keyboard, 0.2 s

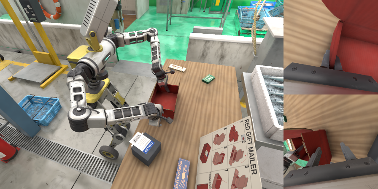R 64 707 526, 31 85 42, -25 50 -83, 62. L 151 782 846, 41 91 -11, -28 1 -96, 9. Base. Camera 811, -4 70 72, 100 6 0

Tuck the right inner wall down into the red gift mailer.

R> d8 r7 w29 L> x2
